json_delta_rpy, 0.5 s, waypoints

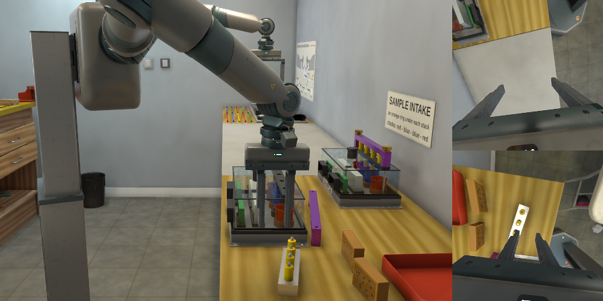R 280 -635 132, 0 1 -100, -92 40 0, 43. L 749 274 328, 0 0 -100, -89 46 0, 128. Base. Camera -164 -1388 483, 39 89 -22, 92 -40 0

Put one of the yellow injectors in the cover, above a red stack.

{"right": {"position": {"x": 1.7, "y": -61.6, "z": -36.3}, "rotation": {"roll": -0.6, "pitch": -0.1, "yaw": 0.1}}, "left": {"position": {"x": 0.2, "y": -0.1, "z": -0.3}, "rotation": {"roll": -0.1, "pitch": 0.0, "yaw": 0.0}}, "base": {"forward": 0.0, "left": -0.1, "turn_left": 0.0}}
